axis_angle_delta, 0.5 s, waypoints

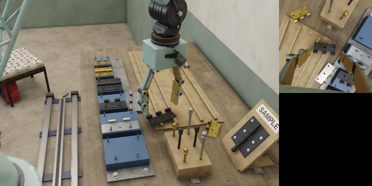R 306 -524 68, -1 2 -100, -34 94 2, 116. Base. Camera -481 -301 659, 82 -15 -56, -18 -98 1

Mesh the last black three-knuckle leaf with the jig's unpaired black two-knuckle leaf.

position: 0.1 -0.4 -0.2; rotation: -0.99 -0.16 0.02 1.2
base: 0.0 0.0 0.0
